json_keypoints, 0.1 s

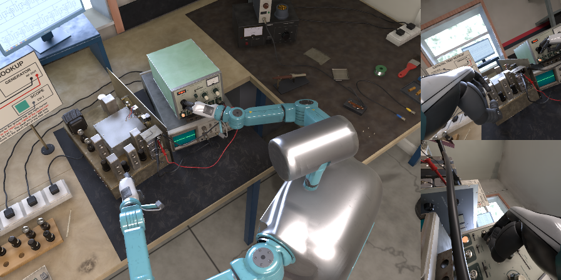R 670 -207 242, 88 -13 -45, 44 55 71, 0, tips 21 45 80, 18 46 124, 6 44 74. L 572 213 274, 27 -45 -85, -86 29 -42, 15, tips 17 -26 106, 17 -68 108, 6 -43 74. Base. Camera -53 560 1389, 38 -47 -80, -82 -58 -5
{"right": {"points": [563.8, -191.6, 296.3, 665.5, -212.3, 235.1, 674.3, -201.3, 249.3], "thumb": [21.0, 44.5, 80.2], "index": [17.6, 46.2, 124.0], "middle": [6.4, 43.8, 74.3]}, "left": {"points": [540.3, 267.6, 376.4, 557.4, 218.4, 266.8, 587.2, 208.2, 281.6], "thumb": [16.9, -26.1, 105.9], "index": [17.1, -68.4, 108.2], "middle": [6.5, -43.2, 74.5]}, "base": [0.0, 0.0, 0.000]}

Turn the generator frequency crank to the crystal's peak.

{"right": {"points": [570.7, -179.6, 296.8, 672.4, -200.4, 235.7, 681.2, -189.4, 249.9], "thumb": [20.9, 44.5, 80.1], "index": [16.9, 46.8, 124.4], "middle": [6.4, 43.8, 73.9]}, "left": {"points": [540.5, 267.8, 376.3, 557.5, 218.6, 266.7, 587.4, 208.3, 281.6], "thumb": [16.8, -26.0, 105.9], "index": [17.1, -68.6, 108.2], "middle": [6.5, -43.2, 74.6]}}
